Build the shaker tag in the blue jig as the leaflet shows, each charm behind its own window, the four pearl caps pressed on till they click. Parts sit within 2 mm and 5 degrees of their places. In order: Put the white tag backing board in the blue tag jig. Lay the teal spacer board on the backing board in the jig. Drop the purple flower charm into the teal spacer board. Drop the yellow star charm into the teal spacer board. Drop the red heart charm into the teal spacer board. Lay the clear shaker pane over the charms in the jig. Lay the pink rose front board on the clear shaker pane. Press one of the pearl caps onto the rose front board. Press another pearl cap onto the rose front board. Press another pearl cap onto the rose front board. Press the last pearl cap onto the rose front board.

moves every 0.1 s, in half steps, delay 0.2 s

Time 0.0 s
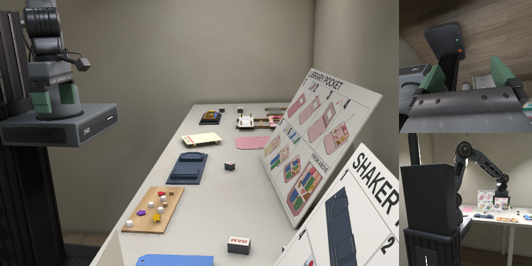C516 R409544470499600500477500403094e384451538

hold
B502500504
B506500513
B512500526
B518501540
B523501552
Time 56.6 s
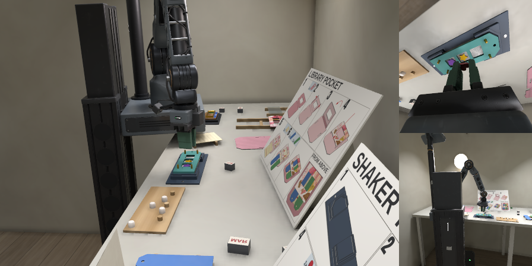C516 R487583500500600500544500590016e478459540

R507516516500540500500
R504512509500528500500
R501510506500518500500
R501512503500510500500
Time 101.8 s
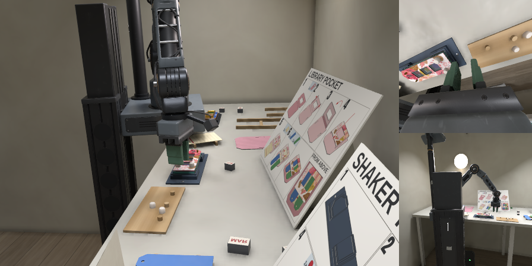C516 R480582464500600500464500407024e475471523

R458540423498498499500
R467534440497498501500
R475524457497498501500
R483516471
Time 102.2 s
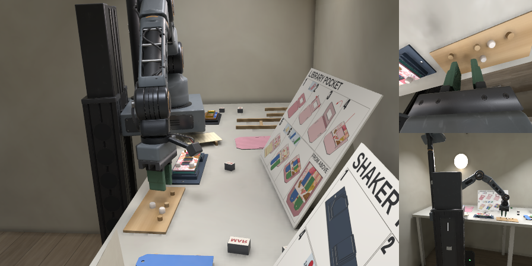C516 R471589447500600501465501406024e470487511

hold
R498502496
hold
hold
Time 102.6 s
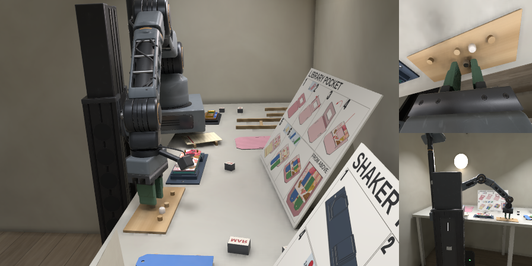C516 R466593439500600500466500406024e468494507

R500504500500498500500
R501506498
R501510498
R501512498
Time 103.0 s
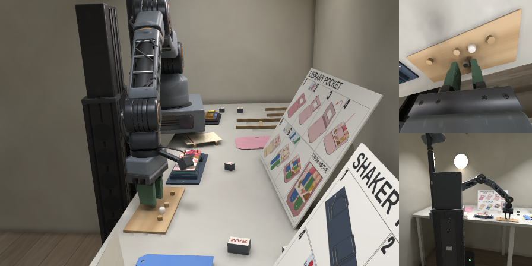C516 R466593439500600500467500406024e468494507

R500510500
R500508500
R500506500
R500504500
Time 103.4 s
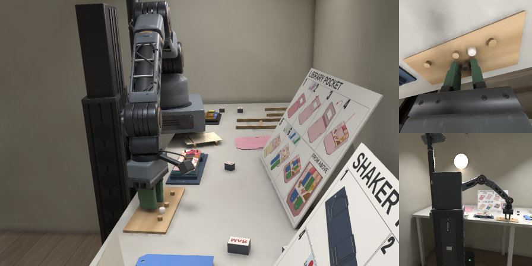C516 R467595438500600500467500406024e469495506

R500502500
R500502500500498500476
R500500500
hold
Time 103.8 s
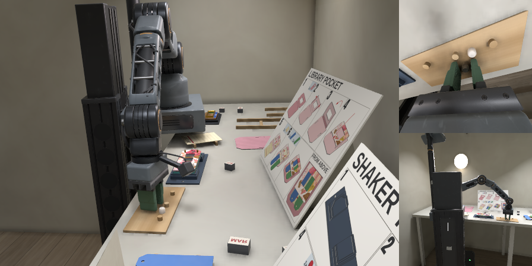C516 R467596438500600500467500406024e469496506

hold
hold
hold
hold
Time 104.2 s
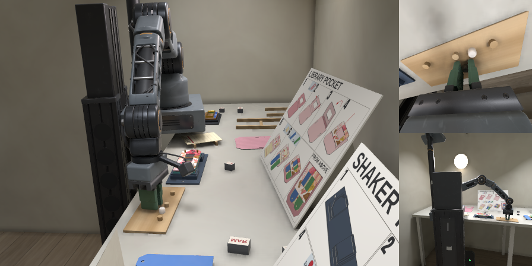C516 R467596438500600500468500405013e468496506

hold
R500488500
R501474503
R503458518
R506450536
R512448561
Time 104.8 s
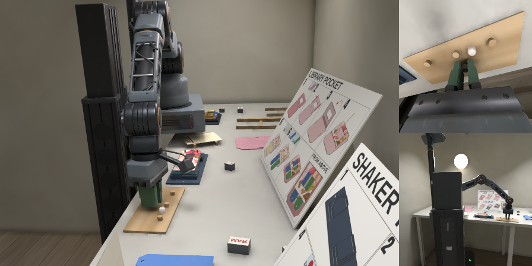C516 R467594439500600500468500405013e469494507

R519450580502498501500
R522458594
R524468599
R524480602
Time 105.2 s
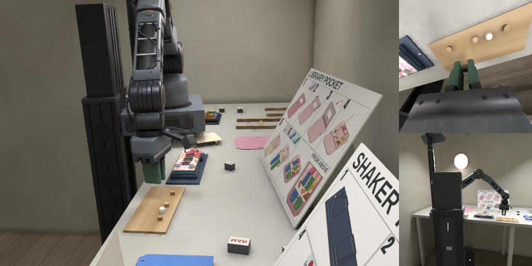C516 R469584450500600499468500405013e470480515

R524488602
R526496603
R526502603
R526508603
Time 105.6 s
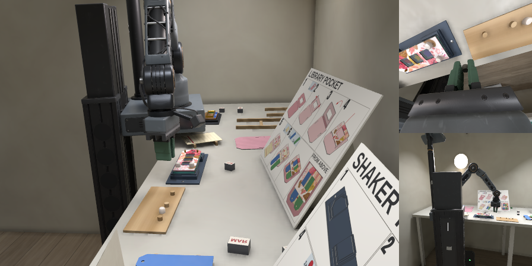C516 R473579468500600500469500405013e472467528

R524512602
R523516601
R520518597502498501500
R515518582
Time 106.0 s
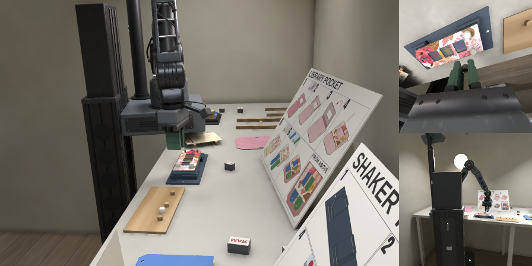C516 R479580492500600500469500405013e475459538

R511520566
R508520545
R505518526
R503512511
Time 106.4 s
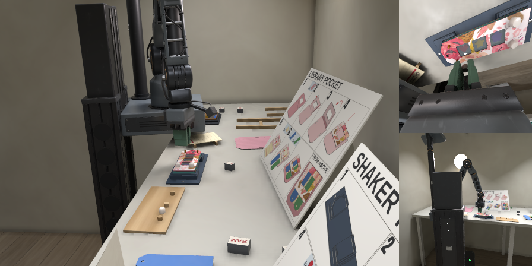C516 R483584510499600500470500405013e477457543

R501508503
R500506500
R500506500
R500504500
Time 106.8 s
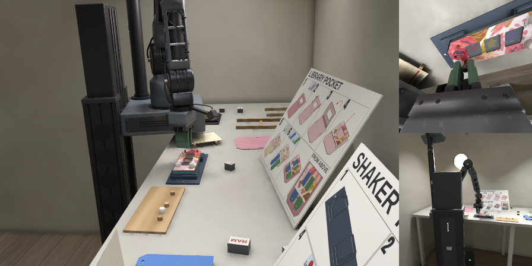C516 R483587513500600500470500405013e478458542

R500502500
hold
hold
R500502500
R502504501
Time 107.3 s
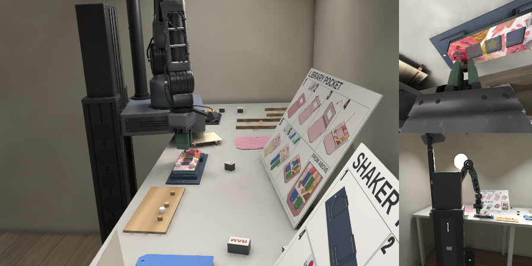C516 R483588513500600500470500405013e478458541

R502508501
R500510500
R500510500
R500512500498500499500
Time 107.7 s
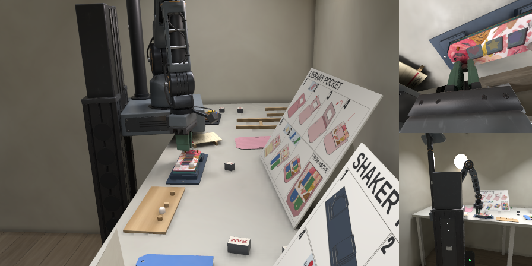C516 R484589514500600500470500405013e478459540

R500512500
R499512502
R499516502
R500500500
